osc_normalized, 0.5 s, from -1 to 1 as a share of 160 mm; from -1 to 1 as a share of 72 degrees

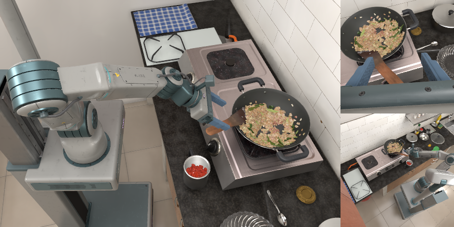R 519 -2 337, 77 -1 -64, 0 -100 1, 84. Base. Camera 353 -588 1100, 0 61 -79, 100 -1 -1

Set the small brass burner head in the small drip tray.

[0.328, -0.333, -0.297, -0.002, -0.001, 0.081, -0.59, 0.000, 0.000, 0.000]
